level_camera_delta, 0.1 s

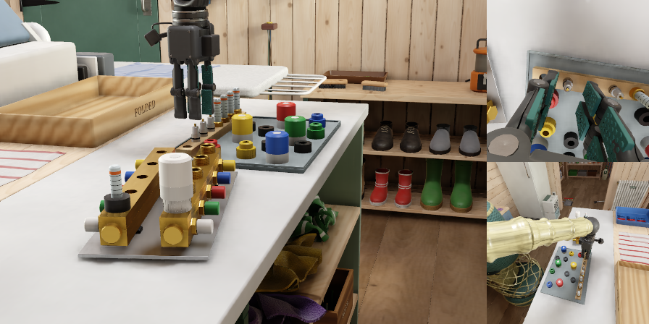R -95 261 1244, 0 100 -1, 43 1 91, 35. Camera 350, -1 28 96, 100 2 0

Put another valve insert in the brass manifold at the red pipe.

R501514500500500500491
